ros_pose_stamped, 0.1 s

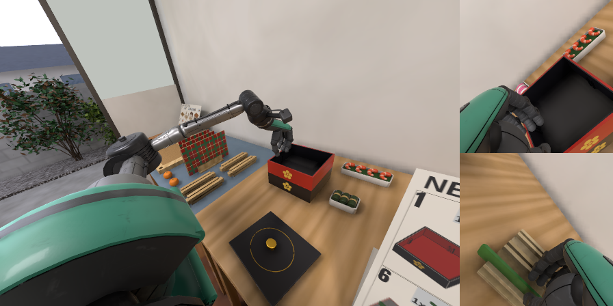R 620 -486 45, 4 1 -100, 83 55 4, 17, tips 15 31 124, 21 63 125, 4 63 125, -13 63 122, -28 65 109. L 525 396 154, 2 2 -100, -100 0 -2, 25, tips 15 -27 124, 21 -67 125, 5 -66 125, -12 -66 122, -28 -68 109. Base. Head 56 23. Camera 140 77 439, 42 77 -48, 82 -55 -16
right_pose: {position: {x: 0.6203, y: -0.4858, z: 0.0448}, orientation: {x: 0.472, y: 0.881, z: 0.013, w: 0.017}}
right_gripper: {position: 0.0166}
right_thumb: {thumb_x: 0.0153, thumb_y: 0.0313, thumb_z: 0.1239}
right_index: {index_x: 0.0208, index_y: 0.0626, index_z: 0.1252}
right_middle: {middle_x: 0.0039, middle_y: 0.0633, middle_z: 0.1253}
right_ring: {ring_x: -0.0125, ring_y: 0.0633, ring_z: 0.1216}
right_little: {little_x: -0.0277, little_y: 0.0652, little_z: 0.1094}
left_pose: {position: {x: 0.5250, y: 0.3960, z: 0.1541}, orientation: {x: -0.706, y: 0.708, z: -0.003, w: 0.014}}
left_gripper: {position: 0.0248}
left_thumb: {thumb_x: 0.0148, thumb_y: -0.0268, thumb_z: 0.1240}
left_index: {index_x: 0.0208, index_y: -0.0667, index_z: 0.1255}
left_middle: {middle_x: 0.0046, middle_y: -0.0663, middle_z: 0.1251}
left_ring: {ring_x: -0.0122, ring_y: -0.0665, ring_z: 0.1215}
left_little: {little_x: -0.0280, little_y: -0.0684, little_z: 0.1091}
base: {forward: 0.0000, left: 0.0000, turn_left: 0.000}
head: {pan: 0.983, tilt: 0.398}

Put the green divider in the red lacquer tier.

right_pose: {position: {x: 0.6195, y: -0.4858, z: 0.0390}, orientation: {x: 0.472, y: 0.881, z: 0.013, w: 0.017}}
right_gripper: {position: 0.0118}
right_thumb: {thumb_x: 0.0153, thumb_y: 0.0363, thumb_z: 0.1229}
right_index: {index_x: 0.0208, index_y: 0.0596, index_z: 0.1242}
right_middle: {middle_x: 0.0039, middle_y: 0.0613, middle_z: 0.1243}
right_ring: {ring_x: -0.0125, ring_y: 0.0631, ring_z: 0.1217}
right_little: {little_x: -0.0276, little_y: 0.0649, little_z: 0.1094}
left_pose: {position: {x: 0.5249, y: 0.3963, z: 0.1542}, orientation: {x: -0.706, y: 0.708, z: -0.003, w: 0.014}}
left_thumb: {thumb_x: 0.0148, thumb_y: -0.0264, thumb_z: 0.1242}
left_index: {index_x: 0.0208, index_y: -0.0672, index_z: 0.1259}
left_middle: {middle_x: 0.0046, middle_y: -0.0664, middle_z: 0.1255}
left_ring: {ring_x: -0.0121, ring_y: -0.0663, ring_z: 0.1214}
